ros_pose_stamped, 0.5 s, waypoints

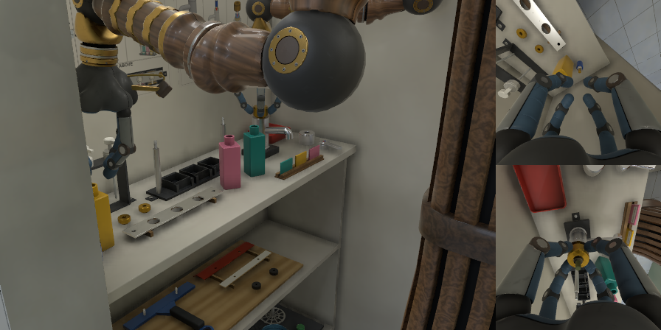R 617 -233 994, 0 0 -100, -65 76 0, 38, tips 0 -29 179, 28 0 180, 0 29 179, -29 0 179. L 468 404 1046, 8 10 -99, -97 -20 -10, 35, tips 0 27 179, 27 0 179, 0 -27 179, -27 0 179. Base. Camera -252 820 1354, 61 -70 -37, -75 -66 -1
right_pose: {position: {x: 0.6170, y: -0.2331, z: 0.9941}, orientation: {x: 0.344, y: -0.939, z: 0.001, w: 0.000}}
right_gripper: {position: 0.0378}
right_thumb: {thumb_x: 0.0000, thumb_y: -0.0285, thumb_z: 0.1790}
right_index: {index_x: 0.0285, index_y: 0.0004, index_z: 0.1796}
right_middle: {middle_x: -0.0003, middle_y: 0.0288, middle_z: 0.1791}
right_ring: {ring_x: -0.0290, ring_y: 0.0003, ring_z: 0.1789}
left_pose: {position: {x: 0.4676, y: 0.4036, z: 1.0457}, orientation: {x: -0.774, y: 0.630, z: 0.000, w: 0.066}}
left_gripper: {position: 0.0348}
left_thumb: {thumb_x: 0.0000, thumb_y: 0.0273, thumb_z: 0.1791}
left_index: {index_x: 0.0272, index_y: 0.0001, index_z: 0.1790}
left_middle: {middle_x: 0.0000, middle_y: -0.0272, middle_z: 0.1790}
left_ring: {ring_x: -0.0268, ring_y: 0.0001, ring_z: 0.1789}
base: {forward: 0.0000, left: 0.0000, turn_left: 0.000}

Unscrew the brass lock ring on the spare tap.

right_pose: {position: {x: 0.6164, y: -0.2335, z: 0.9939}, orientation: {x: 0.190, y: -0.982, z: 0.002, w: -0.002}}
right_gripper: {position: 0.0540}
right_thumb: {thumb_x: 0.0000, thumb_y: -0.0370, thumb_z: 0.1785}
right_index: {index_x: 0.0369, index_y: 0.0003, index_z: 0.1790}
right_middle: {middle_x: -0.0004, middle_y: 0.0370, middle_z: 0.1789}
right_ring: {ring_x: -0.0377, ring_y: -0.0004, ring_z: 0.1787}
left_pose: {position: {x: 0.4679, y: 0.4033, z: 1.0456}, orientation: {x: -0.774, y: 0.630, z: 0.000, w: 0.066}}
left_gripper: {position: 0.0347}
left_thumb: {thumb_x: 0.0000, thumb_y: 0.0274, thumb_z: 0.1795}
left_index: {index_x: 0.0275, index_y: 0.0000, index_z: 0.1791}
left_middle: {middle_x: 0.0000, middle_y: -0.0275, middle_z: 0.1791}
left_ring: {ring_x: -0.0276, ring_y: 0.0000, ring_z: 0.1791}
